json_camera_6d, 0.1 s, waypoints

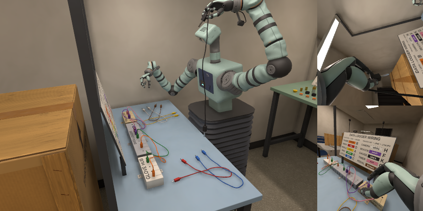R -88 -138 1517, 22 94 -26, -84 5 -54, 14, tips 13 21 105, 13 58 105, 6 36 63. L 196 -373 870, -74 62 -25, 66 62 -42, 3, tips 14 -28 104, 14 -50 105, 5 -38 52. Base. Camera 1535, -5 -91 -40
{"right": {"position": [-0.088, -0.138, 1.517], "rotation": [0.494, -0.335, -0.803, -0.841, 0.050, -0.538], "gripper": 0.014, "thumb": [0.013, 0.021, 0.105], "index": [0.013, 0.058, 0.105], "middle": [0.006, 0.036, 0.063]}, "left": {"position": [0.196, -0.373, 0.870], "rotation": [0.103, 0.477, 0.873, 0.660, 0.623, -0.419], "gripper": 0.003, "thumb": [0.014, -0.028, 0.104], "index": [0.014, -0.050, 0.105], "middle": [0.005, -0.038, 0.052]}, "base": [0.000, 0.000, 0.000]}

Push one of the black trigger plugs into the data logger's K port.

{"right": {"position": [-0.088, -0.138, 1.517], "rotation": [0.498, -0.324, -0.804, -0.838, 0.057, -0.542], "gripper": 0.014, "thumb": [0.013, 0.020, 0.104], "index": [0.013, 0.059, 0.105], "middle": [0.006, 0.036, 0.063]}, "left": {"position": [0.196, -0.373, 0.871], "rotation": [0.096, 0.476, 0.874, 0.658, 0.629, -0.414], "gripper": 0.000, "thumb": [0.016, -0.051, 0.094], "index": [0.017, -0.029, 0.095], "middle": [0.005, -0.038, 0.052]}, "base": [0.000, -0.001, 0.000]}
